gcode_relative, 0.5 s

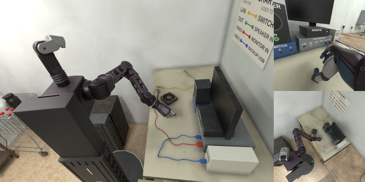R 120 -540 923, 17 -59 -79, -86 -48 17, 22, tips 14 16 91, 14 63 92, 5 37 62, -8 33 56, -18 33 50. Base. Camera -499 -464 1632, 77 15 -62, 5 -98 -18

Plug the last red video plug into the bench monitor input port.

G91 G1 X88.4 Y62.4 Z-8.2 A2.5 B-4.8 C30.6 S22.2
